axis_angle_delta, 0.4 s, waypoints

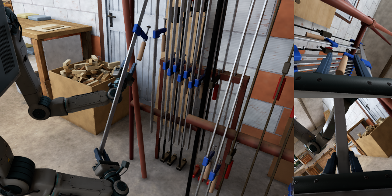R 417 68 733, -32 92 21, 72 38 -58, 29. L 594 410 1036, 45 62 64, -66 -26 71, 51. Camera 471 -714 1406, 17 87 -46, 98 -17 3

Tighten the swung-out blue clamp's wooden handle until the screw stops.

right position: -0.1 -0.1 0.1; rotation: 0.79 -0.56 0.25 0.5; gripper: 0.0
left position: 2.7 -4.3 0.3; rotation: -0.14 -0.80 -0.59 28.5
